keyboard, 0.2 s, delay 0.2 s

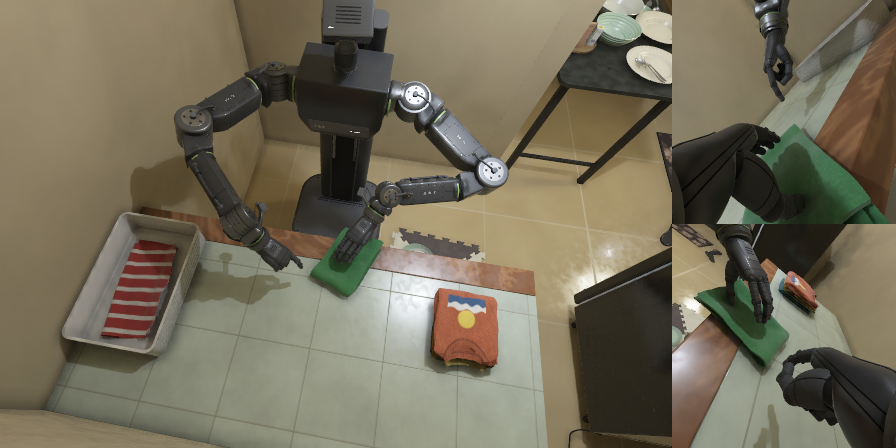R -128 966 385, -2 100 2, 88 3 -48, 0, tips 28 66 79, 24 92 102, 4 34 54, -9 31 50, -19 31 46. L 60 1014 450, -22 94 -26, 61 34 71, 72, tips 12 -15 104, 18 -98 100, 3 -101 103, -11 -99 99, -26 -92 83. Base. Camera 1909, 2 89 46, 100 -2 0

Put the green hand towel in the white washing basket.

L> z3 B -2 0 0.0
